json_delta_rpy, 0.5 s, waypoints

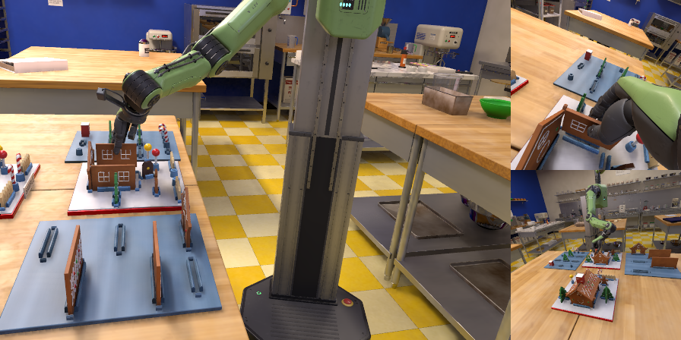R 360 -587 91, 3 -27 -96, -95 -31 5, 1, tips 15 39 124, 23 54 126, 6 54 125, -10 43 56. Base. Camera 1394 -182 471, -93 -4 -36, -7 99 8

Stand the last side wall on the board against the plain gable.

{"arm": {"position": {"x": 0.2, "y": -4.4, "z": -20.2}, "rotation": {"roll": 0.9, "pitch": -1.0, "yaw": -0.4}, "thumb": {"thumb_x": 2.3, "thumb_y": 20.0, "thumb_z": -8.3}, "index": {"index_x": -2.3, "index_y": -10.8, "index_z": -4.2}, "middle": {"middle_x": -0.5, "middle_y": -8.5, "middle_z": -4.4}, "ring": {"ring_x": 0.0, "ring_y": 0.0, "ring_z": -0.1}}}
